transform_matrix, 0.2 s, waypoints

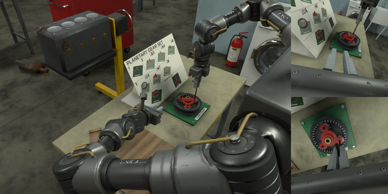R 482 -311 143, 0 0 -100, -1 -100 0, 5. L 510 -47 143, 19 -91 -38, -98 -21 0, 19. Base. Camera 45 527 821, 53 -56 -64, -72 -69 1
right matrix: 1.000 -0.012 -0.004 0.482 -0.012 -1.000 0.004 -0.311 -0.005 -0.004 -1.000 0.143; gripper: 0.005
left matrix: 0.077 -0.978 0.194 0.510 -0.368 -0.209 -0.906 -0.047 0.927 -0.002 -0.376 0.143; gripper: 0.019
base: 0.000 0.000 0.000

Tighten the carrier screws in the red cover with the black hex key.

right matrix: 1.000 -0.013 -0.003 0.482 -0.013 -1.000 0.005 -0.311 -0.003 -0.005 -1.000 0.139; gripper: 0.000
left matrix: 0.076 -0.978 0.194 0.510 -0.367 -0.208 -0.907 -0.047 0.927 -0.002 -0.375 0.143
